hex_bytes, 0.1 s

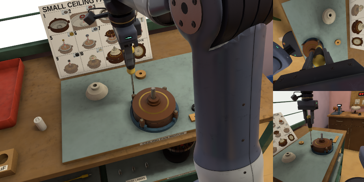R -61 434 540, 0 100 1, -27 -1 96, 33. Base. Camera 674, -6 73 68, 100 8 0

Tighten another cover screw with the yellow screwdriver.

7FB7FB8047FB805531C83800800800
